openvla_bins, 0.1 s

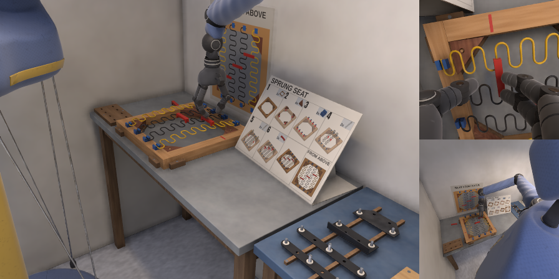R 9 -114 1532, -1 89 45, -93 16 -34, 35, tips 0 -29 176, 15 28 178, -15 29 178. Base. Camera 696, 0 -89 -45

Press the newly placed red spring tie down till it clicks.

129 128 129 128 115 121 55 128 130 128 128 128 128 128 129 129 128 128 128
